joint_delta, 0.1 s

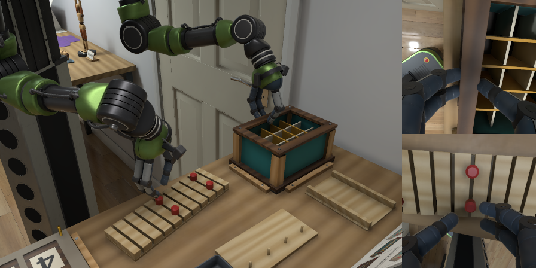R joints 11 -17 113 40 -91 98, 367 -205 73, 0 0 -100, -28 -96 0, 25, tips 0 -22 145, 12 21 147, -12 21 146. L joints -10 6 97 18 -65 151, 560 108 116, 3 0 -100, 81 -59 3, 17, tips 0 18 145, 12 -16 147, -12 -16 146. Torso joints 845. Base. Camera 658 -795 566, -26 83 -49, 96 29 -2

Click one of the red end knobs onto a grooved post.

R500500500500500500501t500500500i500501500m500501500 L500499493502509496485t500477490i500519492m500518492 B500500500
